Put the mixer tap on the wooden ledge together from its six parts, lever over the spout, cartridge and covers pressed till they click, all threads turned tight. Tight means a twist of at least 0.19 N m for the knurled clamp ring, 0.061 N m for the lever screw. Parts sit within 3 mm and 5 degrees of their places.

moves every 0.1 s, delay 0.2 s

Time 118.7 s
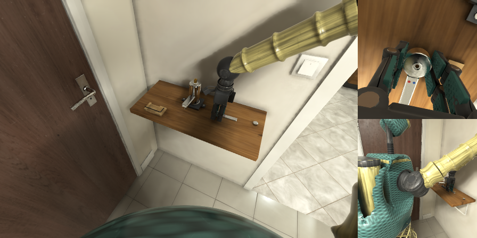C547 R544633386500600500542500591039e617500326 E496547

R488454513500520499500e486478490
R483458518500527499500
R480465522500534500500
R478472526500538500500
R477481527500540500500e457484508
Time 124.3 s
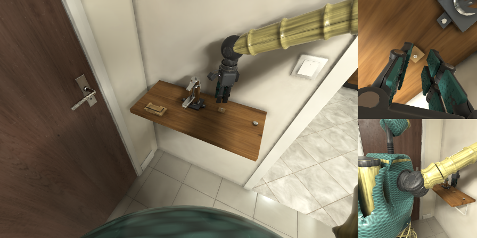C547 R548621401500600500498500600026e624510327 E496547

R500509499
hold
hold
R499499500
hold
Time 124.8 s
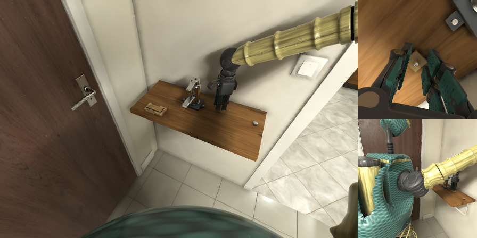C547 R549632401500600500494500600026e624513331 E496547

hold
hold
R499499500
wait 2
R499500500
hold
R499500500500500500494
R500504499
R500509499
R500512500500501500500
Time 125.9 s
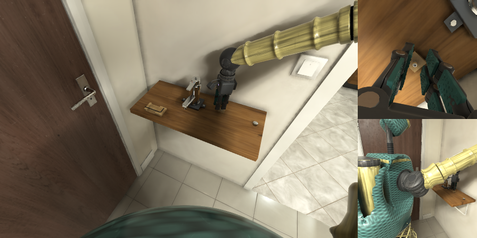C547 R549632401500600500494500600020e623513331 E496547

R499512500
R499511500
R500508499
R500505499
hold
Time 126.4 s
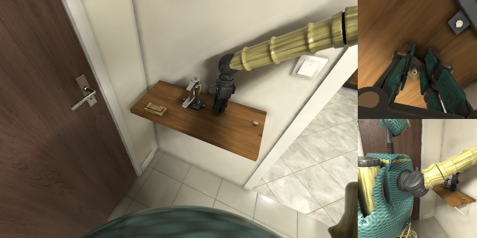C547 R549637402500600500495500600020e622515333 E496547

hold
R500500499499500500493e504504499
R500496499
R500496500
hold
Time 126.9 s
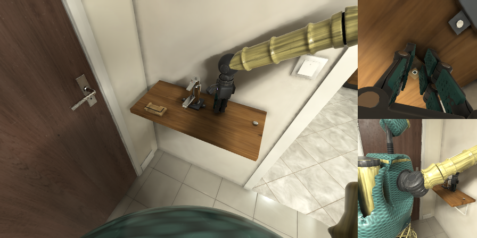C547 R549637401501600500495500600013e622515333 E496547

hold
R500499500500500500487
hold
hold
hold
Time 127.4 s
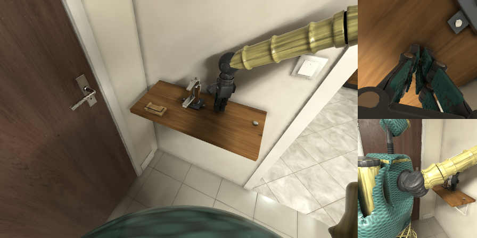C547 R549636401500600500495500600007e623515332 E496547

R499500500
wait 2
R500492500
R499483500
R498470500500498500500
R498459501500495500500e507487486
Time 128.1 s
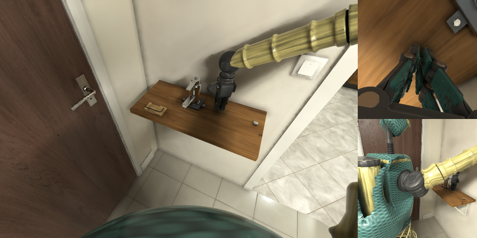C547 R549634401500600500495500600007e623514332 E496547

R495454502500491500500e506488487
R493453503500485500500e503488489
R488454505500477500500e499491494
R483457506499469500500e497496499
R480466507499463500500e494500505
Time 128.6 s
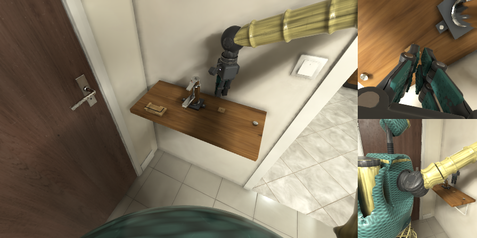C547 R546611402500600501476499597007e625508325 E496547

R480475508500460500500e493504509
R479482509500458500500e492507512
R479487509500458500500e491508513
R479492508500457500500e490510514
R478495508500457500500e490511514
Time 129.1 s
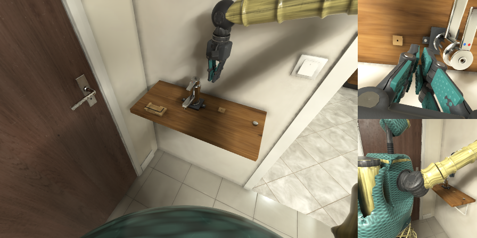C547 R536595407500600500416500555007e622508328 E496547

R479498508500457500500e490512515
R479500508500458501500e490512515
R480502507500461501500e490512514
R482504506500465500500e490511513
R489506504500477500500
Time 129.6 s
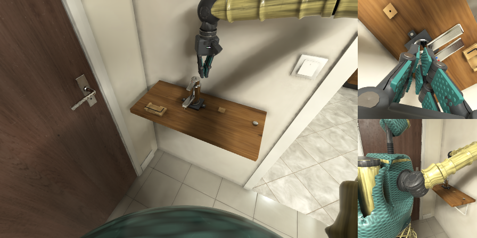C547 R524593411500600500403500477007e616514336 E496547

R495506502500489500500
R498504500
hold
hold
hold
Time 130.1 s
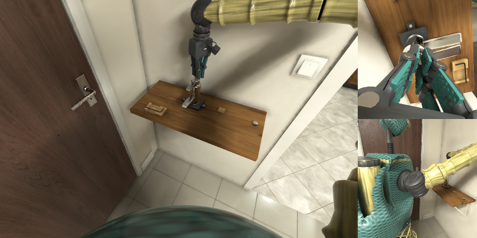C547 R520596413501600500414500449007e613518341 E496547

R501501499
R502503499
R501505500
R500506500
R499505500
R499505500
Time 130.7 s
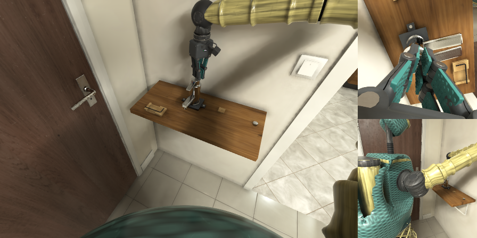C547 R521597413501600500414500449007e613518341 E496547

R500505500
R500504500
R500502500
hold
hold
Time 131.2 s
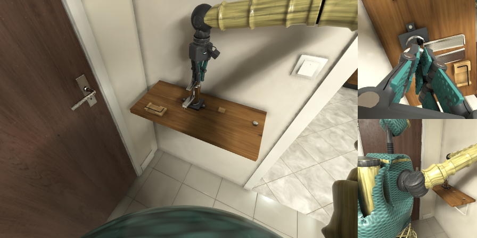C547 R521600413501600500414500449007e613519341 E496547

R497502499500521500500e497496499
R494503498500543500500
R493503499500550500500e488486499
R492503500500551500500e487486499
R493503502500552500500e485484498
R493503503500553500500e483483498
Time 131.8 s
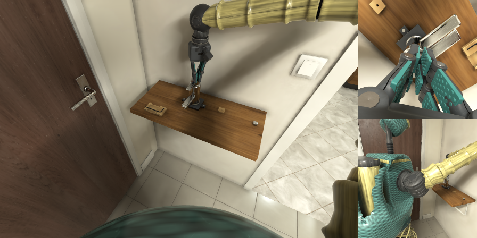C547 R519600413500600500401500488006e610515341 E496547

R494503505500554500500e482483498
R495503506500554500500e481482498
R497503506500555500500e480482497
R498503507500555500500e479481496
R500503507500556499500e478482496
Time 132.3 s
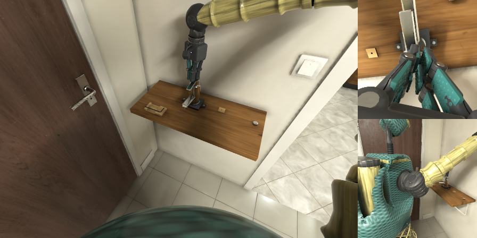C547 R515600414500600500445500584006e600505340 E496547

R501502507500557499500e477481495
R503502507500557499500e476480494
R505502506500556499500e475480493
R506502505500556499500e474480492
R507502504500557499500e472480491
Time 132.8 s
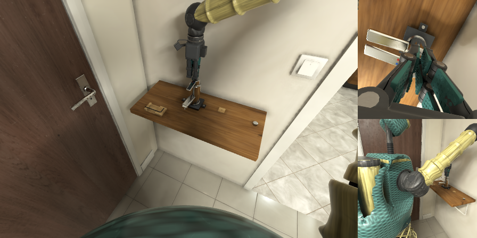C547 R515600418500600500547501588006e588495337 E496547

R507502502501557499500e471481490
R507502500501556499500
R508502499500556499500
R507502498500556499500
R506502496500557499500e463484488
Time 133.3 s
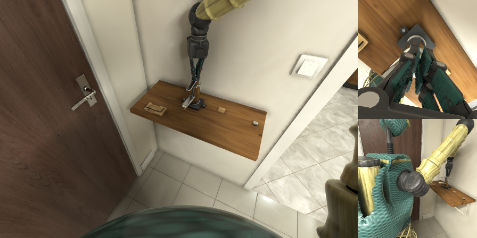C547 R518600420499600500600501500006e574484332 E496547

R506502494500556499500e463486488
R505502493499556499500e459487488
R503502493499557499500e456489488
R501501492500557499500e453491487
R499501492500556499500e452494487
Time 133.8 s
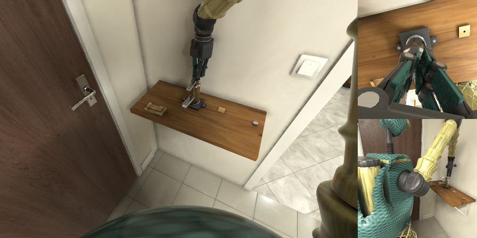C547 R522600418499600500548501412006e554475325 E496547

R498501493499556499500e450498488
R496501493499556499500e450501489
R495501494500552499500e453503490
R495501496500543499500e460505492
R497501498500530499500e472505495
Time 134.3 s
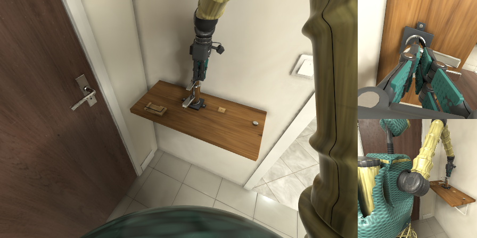C547 R522600414499600500445499417006e529472318 E496547

R498501499500514499500
hold
hold
R500501500500500500510
R500500500500496500500
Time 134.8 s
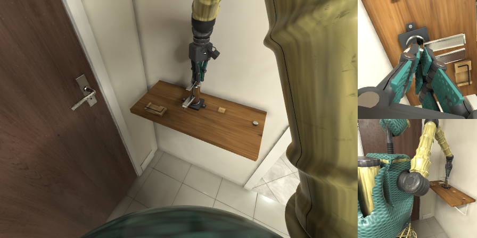C547 R520600413500600500413500450006e517474315 E496547

R501499502499477500500
R504498504499456500500
R505498506500448501500
R504499506500447501500e549498512
R501499506500446500500e549502513
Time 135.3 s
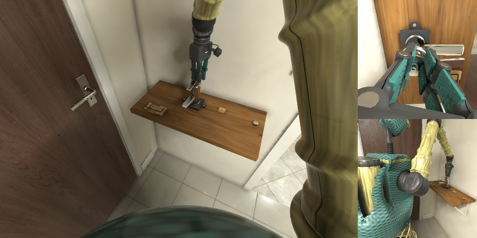C547 R521600414501600500436500423017e525473317 E496547

R500500507500446500500e545505512
R499500507500447500500e542508513
R497499506500447500500
R496500505499447501500
R495500504499446501500
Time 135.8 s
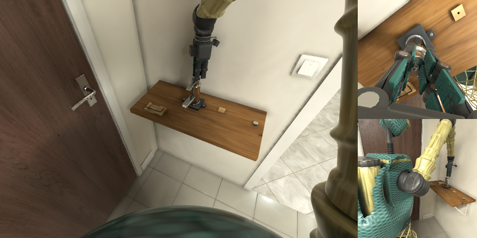C547 R522599417500600500523500403017e550474323 E496547

R494500504500446500500e536516513
R493500503500447500500e535517512
R493500501500447501500e532517512
R493500499500447501500e530517510
R493501497500447500500e528519510
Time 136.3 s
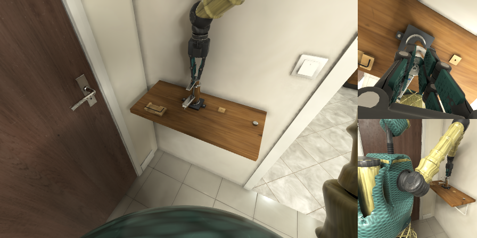C547 R519599420500600500598500481017e570482330 E496547

R493500497500446500496e526519510
R494500496500447500500e525519509
R495500494500446501500
R497500493499446501500
R498500494500446500500e523519507
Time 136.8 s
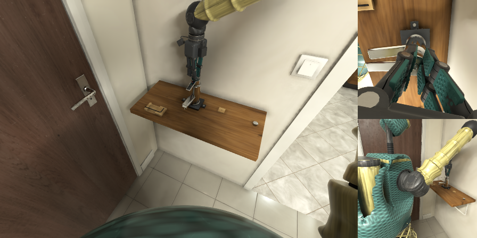C547 R516599419500600500574499568013e586492335 E496547

R499501493500447500500e522520506
R500500493499447500500e522520505
R502500493499446500500e521520504
R503501494500448501500e520518503
R503504495500456501500e517518504
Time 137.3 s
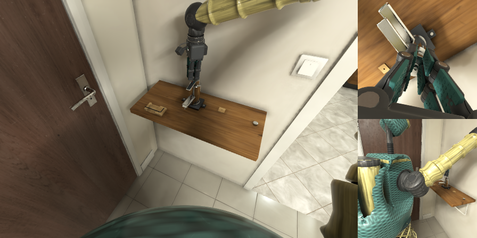C547 R515599415500600500470500595013e598502339 E496547

R503507497499466501488
R502506499499481501500
R500505499499494500500
hold
R499505500499504500500
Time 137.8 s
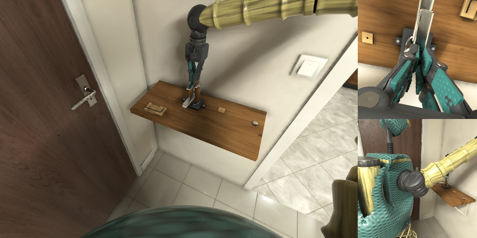C547 R517600413499600500414499551007e606511340 E496547

R498505502499523500500
R496505504499544500500e486488499
R495505505500553500500e483485498
R497505506500555500500e480483497
R498505506500555500500e479482497
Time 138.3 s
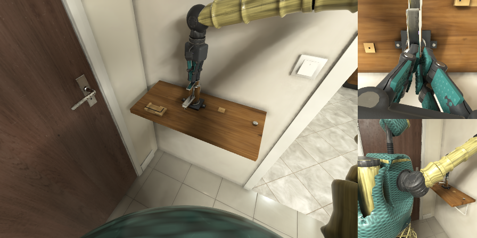C547 R516600414499600500435500576007e603507340 E496547

R500505507500555500500e478482496
R501505507500556500500e477481495
R502505506500556500500e476481495
R504505505500555500500e475481494
R505505504500555500500e474482493
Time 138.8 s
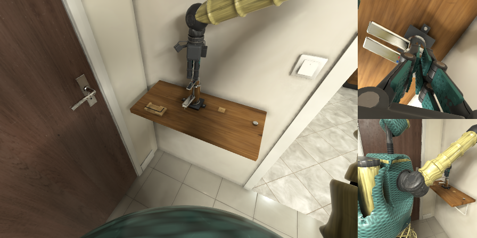C547 R515600418499600501532500595007e591497338 E496547

R506505503500555500500e473481492
R506505502500555500500e470481492
R507505501500556499500e468482491
R507505499500555499500e467483490
R507505498500555499500e465483489
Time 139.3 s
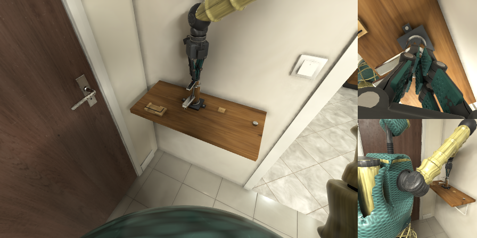C547 R518600420499600501598501520007e577486333 E496547

R506505496500556499500e462484489
R505505495500556499500e460486489
R504505494500555499500e458488489
R503505493500555499500e455490489
R502505493500555499500e454492489
